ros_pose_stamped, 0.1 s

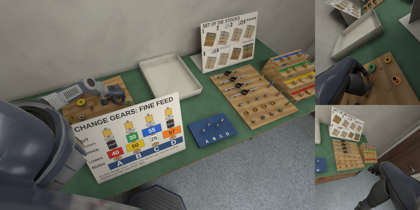R 432 -401 451, 0 0 -100, 100 0 0, 96, tips 15 -12 123, 21 106 124, 4 106 125, -13 107 122, -28 104 102. L 473 422 31, 0 0 -100, -87 49 0, 0, tips 15 -37 124, 16 -60 125, 7 -44 71, -10 -40 63, -21 -39 57. Base. Head 24 56. Camera 99 29 738, 52 23 -83, 40 -92 0
right_pose: {position: {x: 0.4320, y: -0.4006, z: 0.4510}, orientation: {x: -0.708, y: -0.707, z: 0.000, w: 0.001}}
right_gripper: {position: 0.0960}
right_thumb: {thumb_x: 0.0149, thumb_y: -0.0120, thumb_z: 0.1231}
right_index: {index_x: 0.0211, index_y: 0.1056, index_z: 0.1242}
right_middle: {middle_x: 0.0039, middle_y: 0.1063, middle_z: 0.1253}
right_ring: {ring_x: -0.0125, ring_y: 0.1067, ring_z: 0.1216}
right_little: {little_x: -0.0281, little_y: 0.1044, little_z: 0.1022}
left_pose: {position: {x: 0.4725, y: 0.4220, z: 0.0311}, orientation: {x: 0.506, y: -0.863, z: 0.000, w: 0.000}}
left_gripper: {position: 0.0000}
left_thumb: {thumb_x: 0.0152, thumb_y: -0.0373, thumb_z: 0.1239}
left_index: {index_x: 0.0156, index_y: -0.0598, index_z: 0.1251}
left_middle: {middle_x: 0.0066, middle_y: -0.0437, middle_z: 0.0713}
left_ring: {ring_x: -0.0099, ring_y: -0.0403, ring_z: 0.0633}
left_little: {little_x: -0.0209, little_y: -0.0391, little_z: 0.0573}
base: {forward: 0.0000, left: 0.0000, turn_left: 0.000}
head: {pan: 0.411, tilt: 0.970}

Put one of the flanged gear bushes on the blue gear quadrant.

right_pose: {position: {x: 0.4319, y: -0.4007, z: 0.4511}, orientation: {x: -0.708, y: -0.707, z: 0.001, w: 0.001}}
left_pose: {position: {x: 0.4743, y: 0.4203, z: 0.0494}, orientation: {x: 0.506, y: -0.863, z: 0.000, w: 0.000}}
left_gripper: {position: 0.0002}
left_thumb: {thumb_x: 0.0170, thumb_y: -0.0500, thumb_z: 0.1191}
left_index: {index_x: 0.0176, index_y: -0.0466, index_z: 0.1205}
left_middle: {middle_x: 0.0066, middle_y: -0.0437, middle_z: 0.0689}
left_ring: {ring_x: -0.0099, ring_y: -0.0404, ring_z: 0.0609}
left_little: {little_x: -0.0199, little_y: -0.0391, little_z: 0.0542}
